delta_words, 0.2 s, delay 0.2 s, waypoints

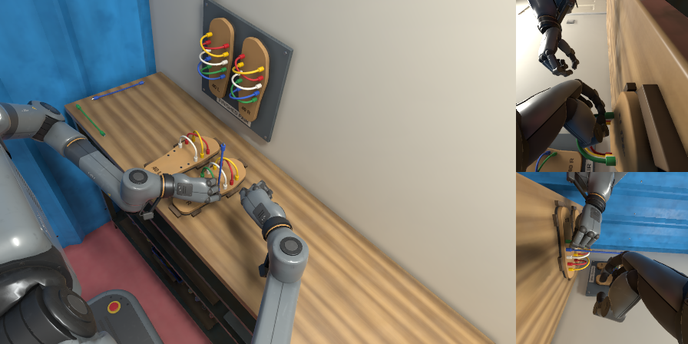R 114 642 475, 31 50 81, -82 -30 49, 8, tips 17 29 108, 25 64 109, 6 44 75, -13 40 67. L -17 737 555, 51 54 67, -86 30 41, 0, tips 18 -38 107, 24 -51 108, 6 -45 63, -14 -43 56. Base. Camera 779, 12 75 65, 99 -15 0

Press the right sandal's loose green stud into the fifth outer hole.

R left 1 up 1 away 2 tipleft 1 open 1t500499500i500501500m500501500r500500499 L left 3 down 6 away 2 tipaway 1 open 1t504474481i498524478m500500500r500501501 B500500500
